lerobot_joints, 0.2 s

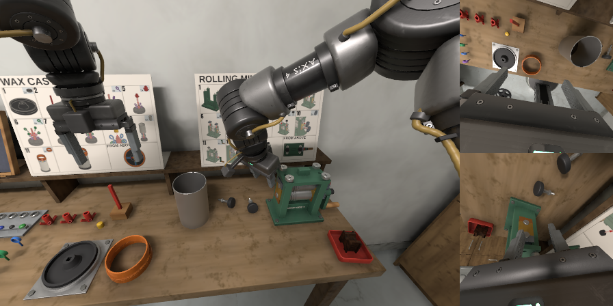R joints 137 0 -131 104 -65 24 54, 535 -151 160, 25 -34 -90, 80 60 0, 48. L joints 148 22 -126 97 -76 51 154, 486 227 293, 0 0 -100, 0 -100 0, 110. Torso joints 599. Base. Camera 140 -8 498, 85 -8 -52, -10 -100 0
{"right_j1.pos": 137.2, "right_j2.pos": -0.3, "right_j3.pos": -130.6, "right_j4.pos": 104.3, "right_j5.pos": -65.5, "right_j6.pos": 24.5, "right_j7.pos": 54.1, "right_grip.pos": 43, "left_j1.pos": 148.1, "left_j2.pos": 21.5, "left_j3.pos": -126.1, "left_j4.pos": 96.9, "left_j5.pos": -75.9, "left_j6.pos": 51.0, "left_j7.pos": 154.2, "left_grip.pos": 100, "t1.pos": 599.1, "forward.pos": 0.0, "left.pos": 0.0, "turn_left.pos": 0.0}

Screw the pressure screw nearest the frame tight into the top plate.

{"right_j1.pos": 132.6, "right_j2.pos": 3.0, "right_j3.pos": -128.4, "right_j4.pos": 116.9, "right_j5.pos": -61.5, "right_j6.pos": 0.3, "right_j7.pos": 38.6, "right_grip.pos": 43, "left_j1.pos": 148.1, "left_j2.pos": 21.4, "left_j3.pos": -126.1, "left_j4.pos": 96.8, "left_j5.pos": -75.9, "left_j6.pos": 51.0, "left_j7.pos": 154.2, "left_grip.pos": 100, "t1.pos": 599.0, "forward.pos": 0.0, "left.pos": 0.0, "turn_left.pos": 0.0}
